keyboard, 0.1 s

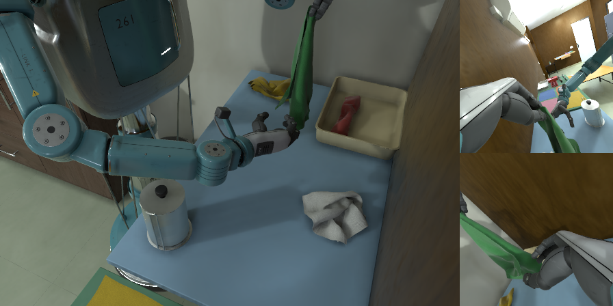R 105 512 641, 18 16 97, 97 11 -20, 35, tips 15 22 124, 21 72 125, 4 72 125. L 181 305 742, -40 87 -28, 11 35 93, 0, tips 16 -40 125, 22 -51 126, 6 -48 125. Base. Camera 1582, 0 70 72, 100 0 0

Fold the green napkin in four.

R> d1 w7 i1 e1 j2 x7 thumb -1 -10 2 index 0 6 1 middle 1 3 0
